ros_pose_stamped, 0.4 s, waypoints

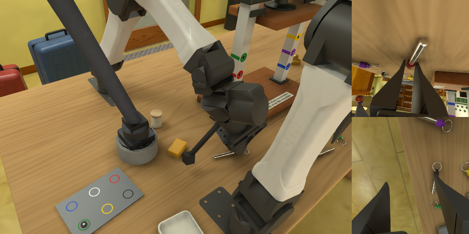R 304 -344 108, -8 4 -100, 0 100 4, 75. L 196 -155 14, 61 -21 -76, 34 94 1, 17. Camera -194 -394 465, 48 61 -64, 80 -60 3
right_pose: {position: {x: 0.3044, y: -0.3444, z: 0.1083}, orientation: {x: 0.003, y: -0.999, z: -0.021, w: 0.041}}
right_gripper: {position: 0.0750}
left_pose: {position: {x: 0.1963, y: -0.1546, z: 0.0136}, orientation: {x: 0.163, y: 0.924, z: -0.053, w: 0.342}}
left_gripper: {position: 0.0173}

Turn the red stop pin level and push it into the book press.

right_pose: {position: {x: 0.3043, y: -0.3444, z: 0.1083}, orientation: {x: 0.003, y: -0.999, z: -0.021, w: 0.041}}
left_pose: {position: {x: 0.1956, y: -0.1527, z: 0.0137}, orientation: {x: 0.167, y: 0.925, z: -0.053, w: 0.337}}
left_gripper: {position: 0.0067}
